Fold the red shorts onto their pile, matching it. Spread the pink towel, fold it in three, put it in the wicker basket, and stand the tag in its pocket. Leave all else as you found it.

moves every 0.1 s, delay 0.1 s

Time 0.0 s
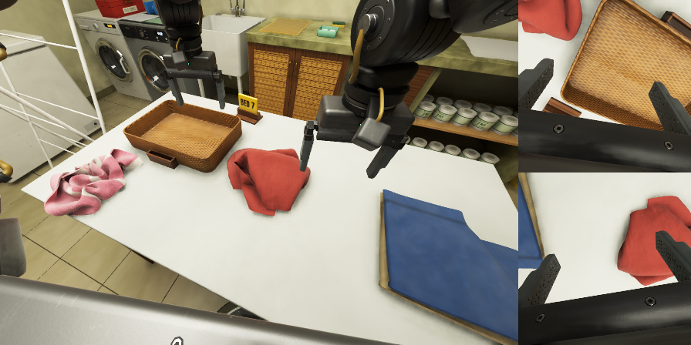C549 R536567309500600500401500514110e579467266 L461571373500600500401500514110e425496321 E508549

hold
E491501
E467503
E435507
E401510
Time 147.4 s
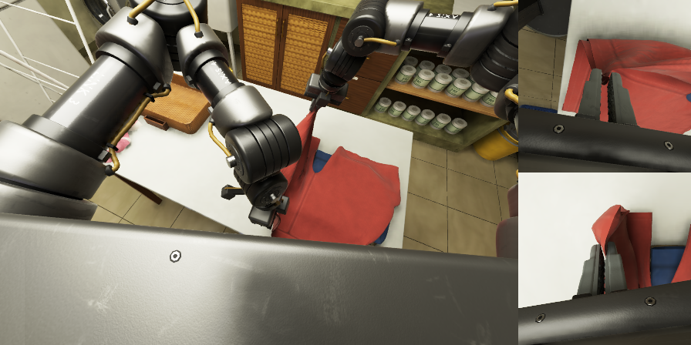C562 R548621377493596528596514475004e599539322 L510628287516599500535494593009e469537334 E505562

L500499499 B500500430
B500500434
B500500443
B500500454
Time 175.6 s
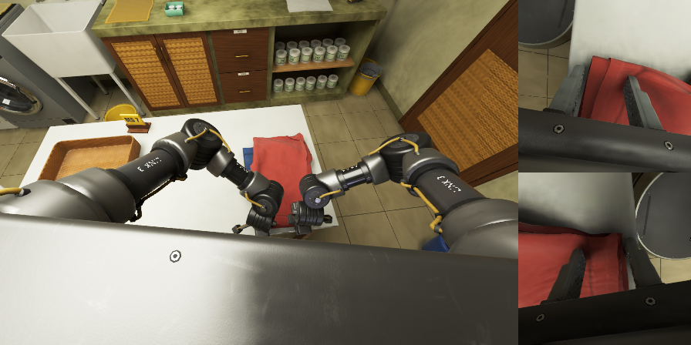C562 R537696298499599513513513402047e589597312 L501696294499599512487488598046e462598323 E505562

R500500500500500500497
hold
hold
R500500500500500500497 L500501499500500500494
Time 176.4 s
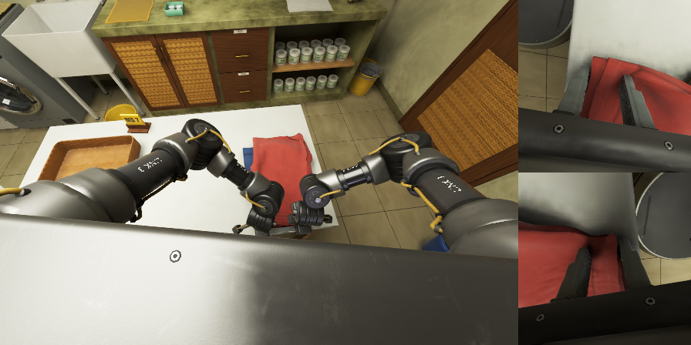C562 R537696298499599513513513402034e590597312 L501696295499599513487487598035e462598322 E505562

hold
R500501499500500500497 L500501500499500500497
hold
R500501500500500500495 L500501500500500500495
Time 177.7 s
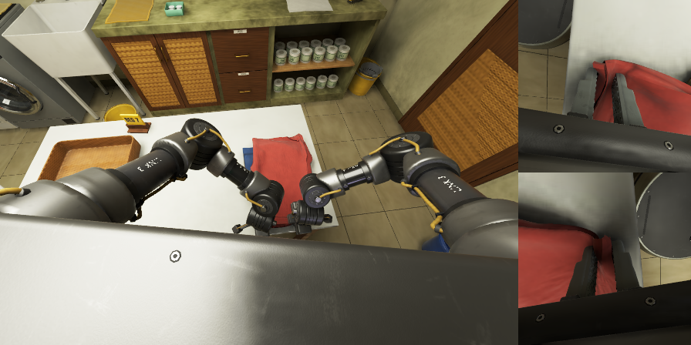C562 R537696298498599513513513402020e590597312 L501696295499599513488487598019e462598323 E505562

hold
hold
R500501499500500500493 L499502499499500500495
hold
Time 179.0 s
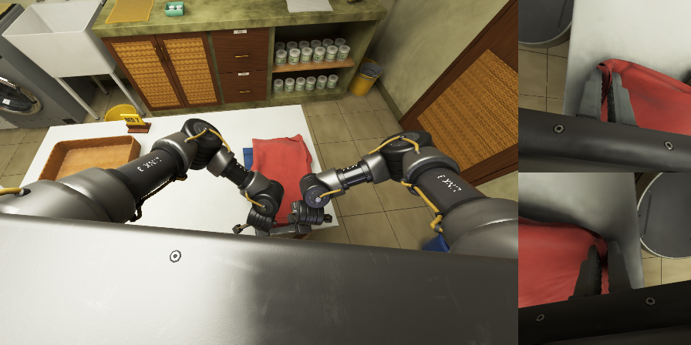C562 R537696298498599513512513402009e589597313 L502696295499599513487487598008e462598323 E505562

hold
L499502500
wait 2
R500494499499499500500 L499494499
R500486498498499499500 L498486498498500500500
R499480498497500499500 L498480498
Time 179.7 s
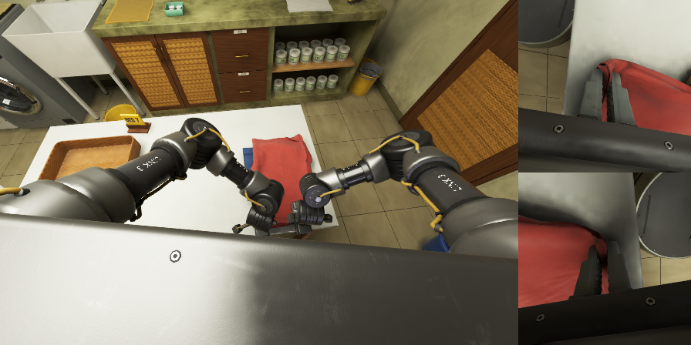C562 R537694298498599512513513402009e589596313 L501694295499599512487488598007e462598323 E505562

R499478499 L498478498498500500500
R499478498498500500500 L498477497498500500500
R499478498498500500500 L498478497497500500500
R499478499498500499500e493482510 L498478497e501484509
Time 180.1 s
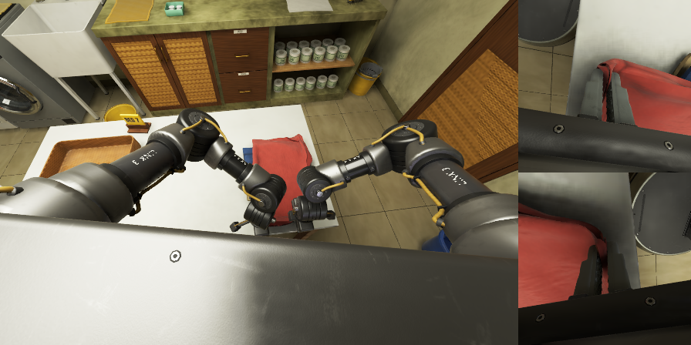C562 R537686297499600509513509401009e588591316 L501686294500600509487491599007e461593326 E505562

R499478499498500499500e492481511 L498478498498500500500e506477509
R499478499498500499500 L498479497498500500500e510472510
R499480498498500499500 L498480497498500500500
R500487498 L499487498
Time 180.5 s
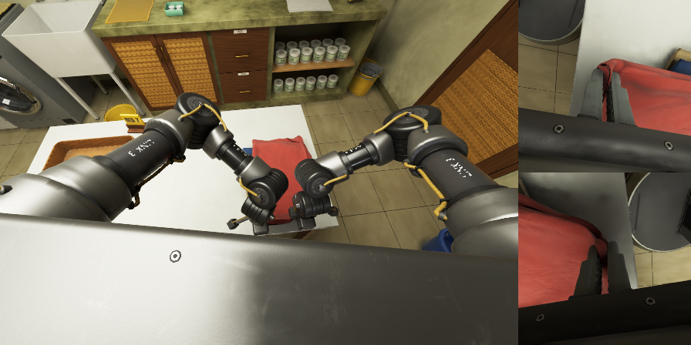C562 R536677297499600507513507401009e586585319 L500677293500600507487493599007e463585329 E505562

R501494499499500500500 L500494499
hold
hold
hold
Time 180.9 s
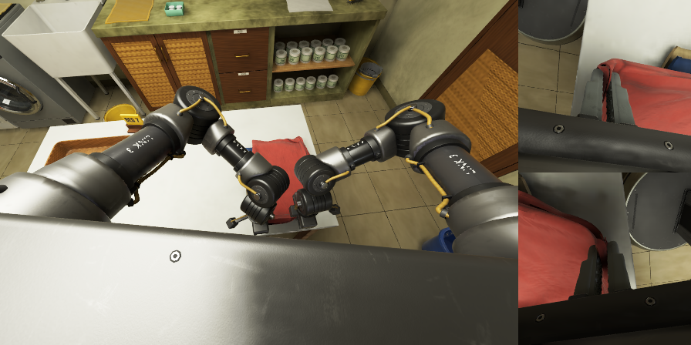C562 R536674297499600505513505401009e586582321 L500675293500600506487494599007e464582330 E505562

hold
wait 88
R498493498 L497493498
R496485495 L496486496e506483505
R495480494e483480510 L494481495e511474505
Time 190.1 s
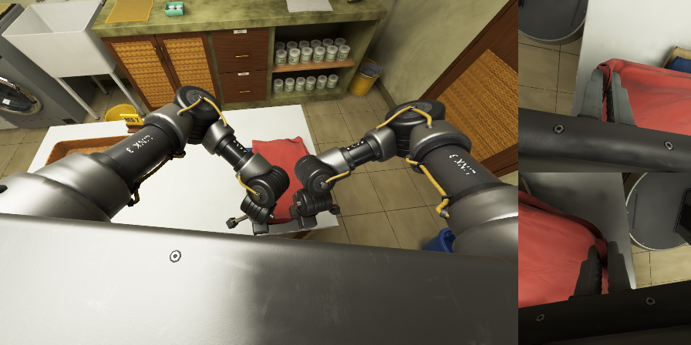C562 R536674296499600505513505401009e585582321 L500674292500600506487494599007e464581331 E505562

R495481494e479475512 L494481494e511475504
R496481494e480475510 L494481494
R496481494 L495481494499500501500
R496480494 L495481495
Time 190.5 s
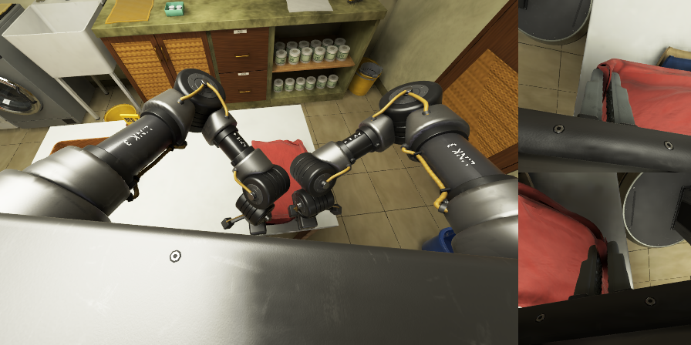C562 R534666294499600506513506401009e578573325 L498666291500600506487494599007e467572332 E505562

R496480495e482478506 L495481495
R497480496e480471507 L496480496e507476502
R498478497e483469506 L497478497e512467501
R499478498 L498477498e511466501
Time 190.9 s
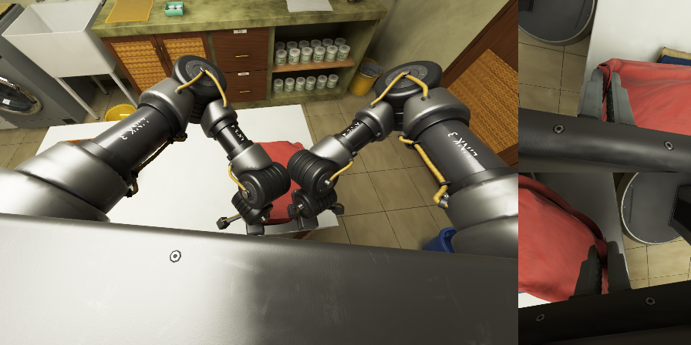C562 R532660293499600506513506401009e572564327 L496660289500600505487495599006e469565333 E505562

R499478498 L499478498
R500478498 L499478498
R499477498 L498478499
R499477498 L498478498
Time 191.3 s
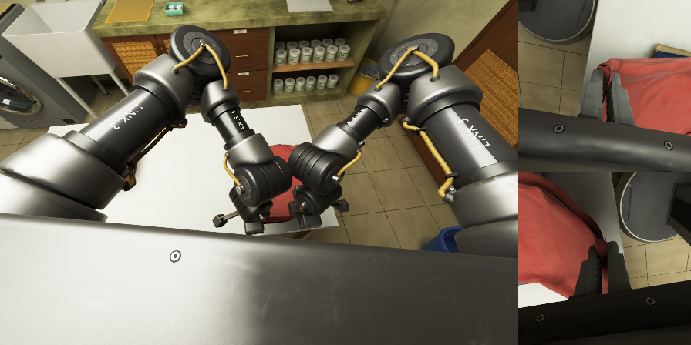C562 R532650292499600506513506401009e568555329 L496650288500600506487495599006e472554333 E505562

R499479498 L498479498
R499486499 L499486498
hold
L500499500
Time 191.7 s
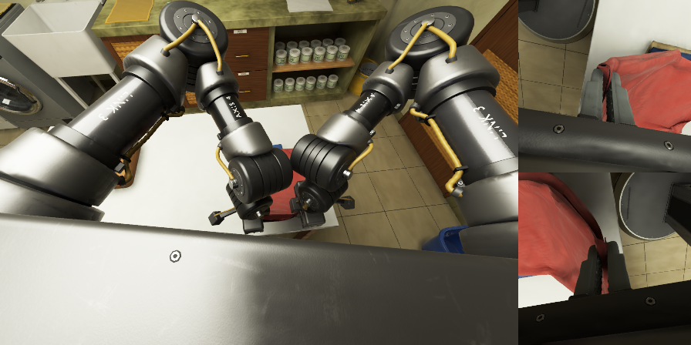C562 R531642291499600506513506401009e567547329 L496642288500600505487495599006e473547333 E505562

hold
hold
hold
hold
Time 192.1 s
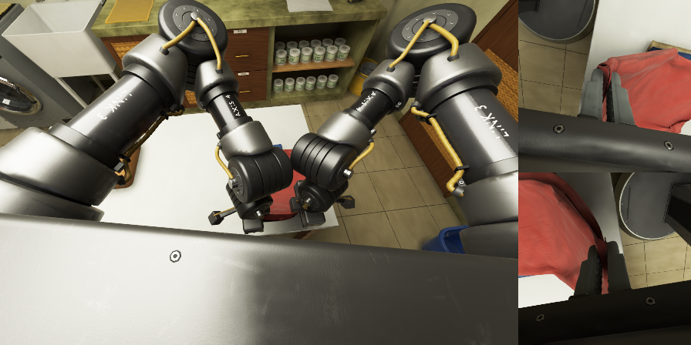C562 R531642291499600505513505401009e567546329 L495642288500600505487495599006e473546333 E505562

hold
R501494500 L500494500499501499500
R501488500499500501500 L501488500499502498500
R500484500498500502500e507474498 L501485500499502498500
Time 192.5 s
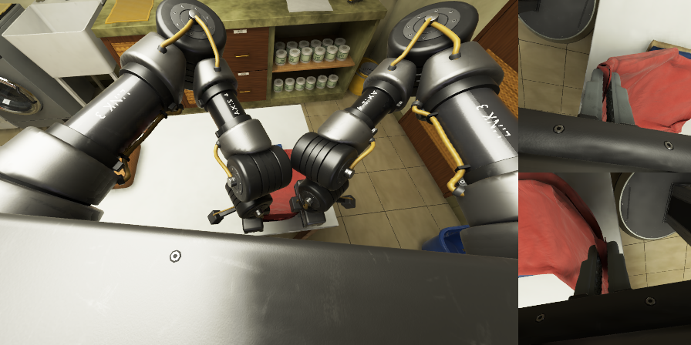C562 R531641291499600505513505401009e567546329 L495641288501600505488495599006e472546333 E505562

R500484499497500502500e503463496 L500485498498502498500
R500485499497499501500e491445493 L501485498498502498500
R500485499497499501500e478433486 L501485499498502498500
R500485499497499502500e463425476 L500485500499502498500
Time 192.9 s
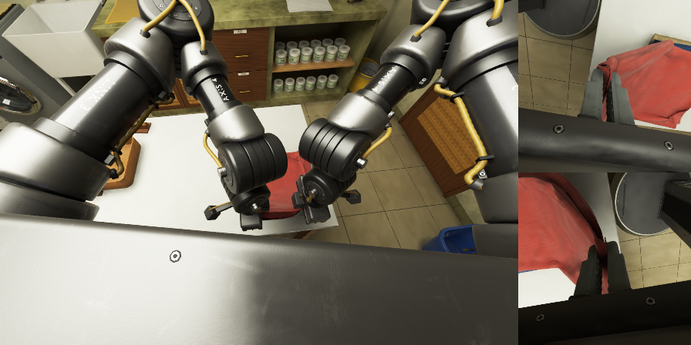C562 R531635291497600502513502401009e567532328 L496635287504600503490498600006e469541334 E505562

R500485500498500502500e457429470 L500485499499502498500
R500489501e469453477 L500490499
R500494501e487480489
Re499495498
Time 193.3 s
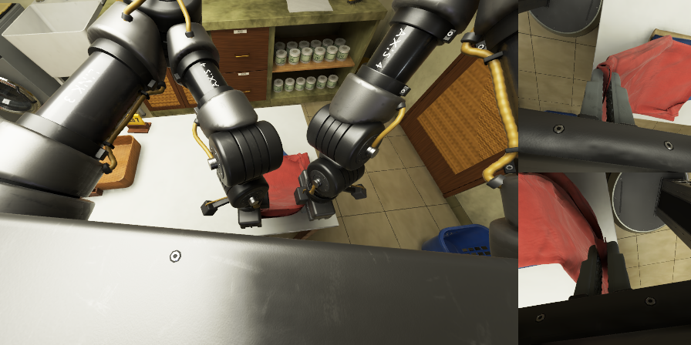C562 R532630291496600500514501401008e553507319 L497630288506600501492499600006e467536335 E505562

hold
hold
hold
hold
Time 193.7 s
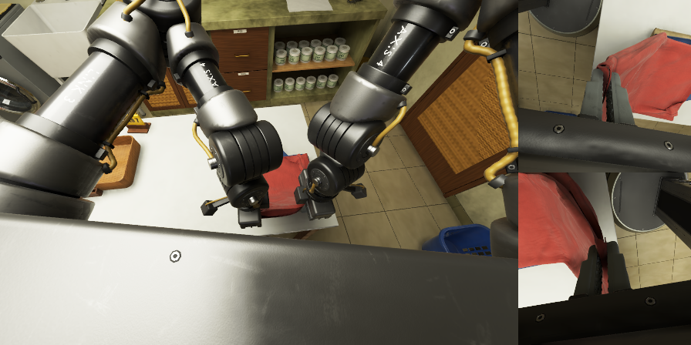C562 R531630291495600500514500401008e552506318 L496630287506600501492499600006e466536335 E505562

R500499499500501500500 L498499498
hold
hold
R501500500
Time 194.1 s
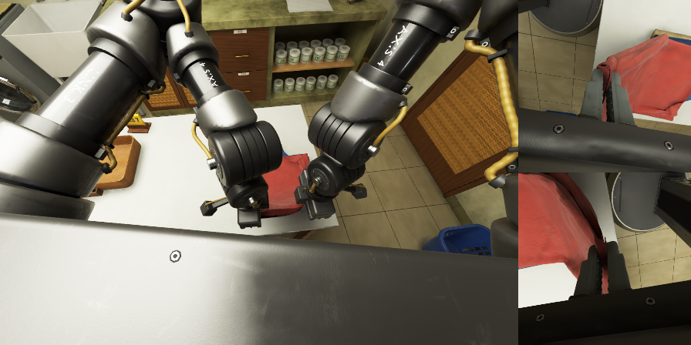C562 R532630292495600500513500401008e552506318 L496630287506600501492499600006e466536335 E505562

L499500500
hold
hold
hold
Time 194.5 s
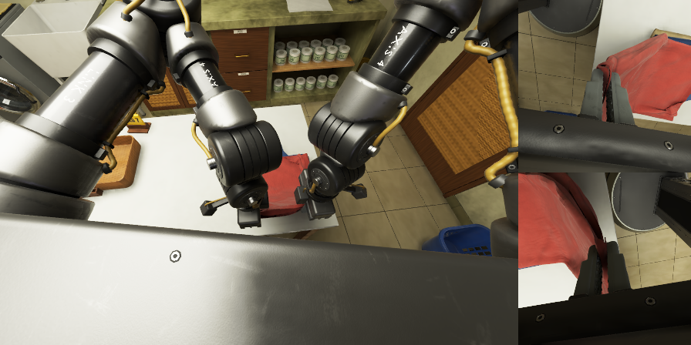C562 R532630292495600500513500401008e552506318 L496630287506600501492499600006e466536335 E505562

hold
hold
R499502509e510505504 L498502509499499500500
R498505518e521511508 L497505518
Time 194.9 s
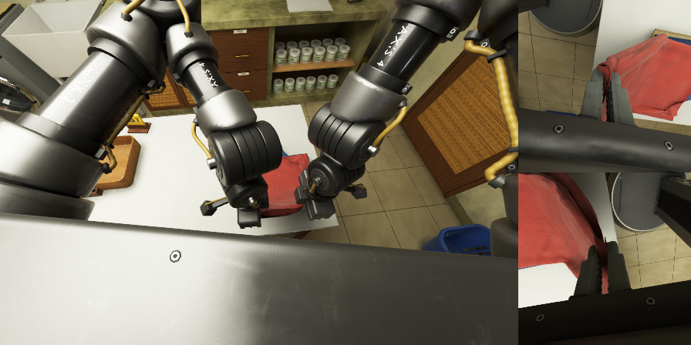C562 R532630291495600500513500401008e552506318 L496630287506600501492499600006e466536335 E505562

R497507524e528515510 L496507524500498500500
R497507525e527517509 L496508525500498500500
R497506524e526518508 L496507524500498500500
R497506523e524519508 L496506524500498501500
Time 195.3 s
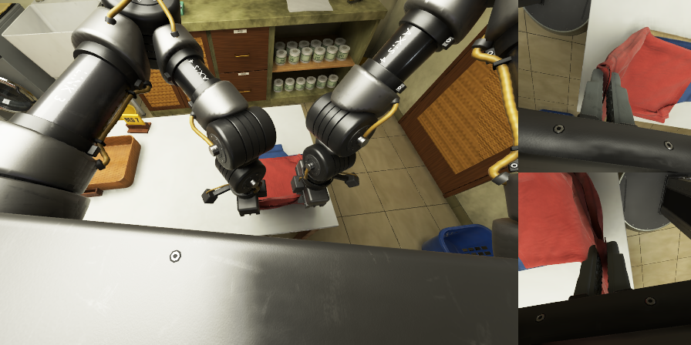C562 R531633300495600499513500401008e562511321 L495633296506600501490500599006e457539337 E505562

R497506523e521519507 L496506523
R497507524e519520506 L496507524500498500500
R496508524e518521506 L495508524
R496509524e515523505 L495509524
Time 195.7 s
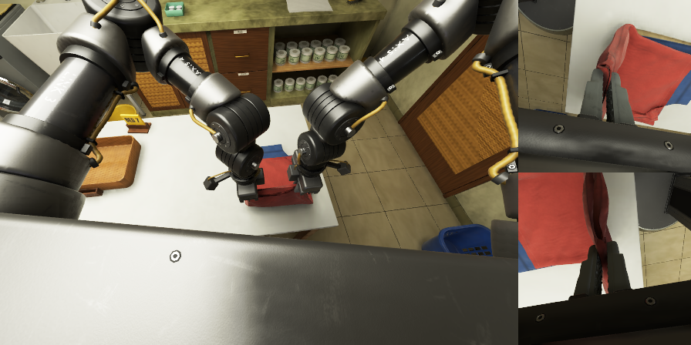C562 R529636310495600499513500401008e570519324 L494636306506600501487500599006e448541340 E505562

R496509524e514523505 L495509524
R496509523e511523504 L495510524
R496508523e506518503 L495509524
R496509523e502514503 L495509523
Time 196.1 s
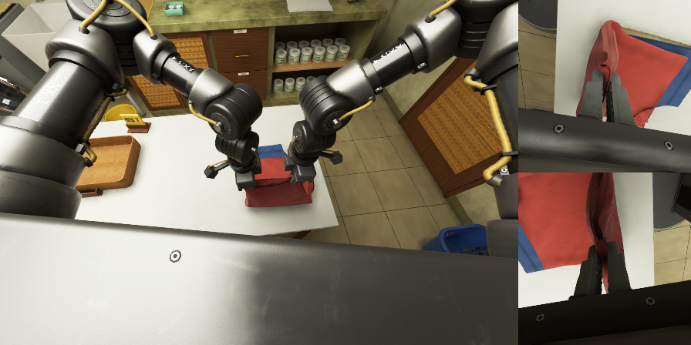C562 R528639319495600499513500401008e576527326 L492639315506600500487500599006e440544340 E505562

R496509523e497509502 L495509523
R496509522e498511502 L495509522
R497506514e501511502 L496506515
Re502506501
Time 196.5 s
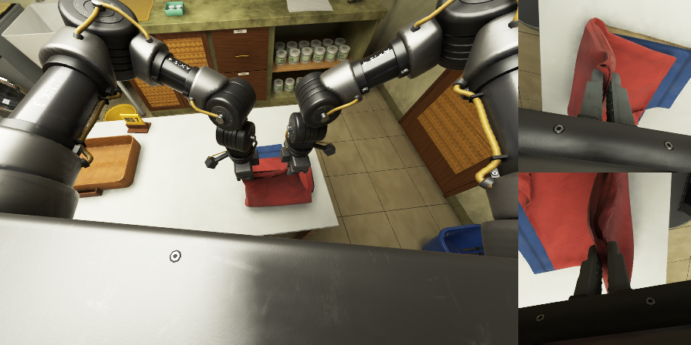C562 R526643328495600499513500401008e576532327 L490643324506600500487501599006e435546341 E505562

hold
hold
hold
hold
